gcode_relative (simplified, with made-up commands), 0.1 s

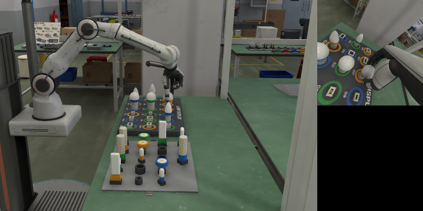R 683 176 105, 0 -1 -100, 15 99 0, 59, tips 21 26 177, 34 106 178, 9 106 178, -14 57 94, -30 55 85. Base. Camera 678 -1632 662, -3 95 -32, 100 3 1

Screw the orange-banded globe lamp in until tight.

G91 G1 X0.0 Y0.0 Z0.0 A0.0 B0.0 C0.0 S58.1
M100 (thumb) 1.1 1.6 0.0
